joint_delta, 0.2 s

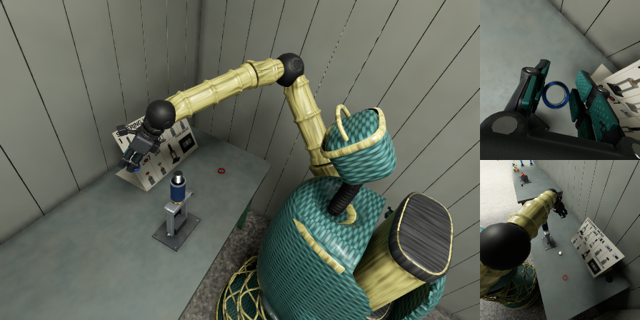R joints 135 5 69 97 114 51 45, 660 297 299, 36 34 -87, 67 -74 -1, 40. Torso joints 401. Camera 65 564 887, 40 -65 -65, -74 -64 18

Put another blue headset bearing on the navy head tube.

R529528527537523522502461
